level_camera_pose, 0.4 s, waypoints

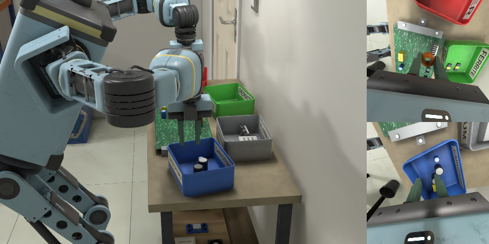R 4 576 1082, 0 100 -1, 100 0 9, 31. L 0 551 1519, 0 100 0, 100 0 7, 28. Base. Camera 660, -1 44 90, 100 2 0
R501644521500600499600500509031 L500638630500600500600500507028 B500500500

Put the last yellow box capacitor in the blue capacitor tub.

R494645551500600499600500509034 L505638657500600500600500507001
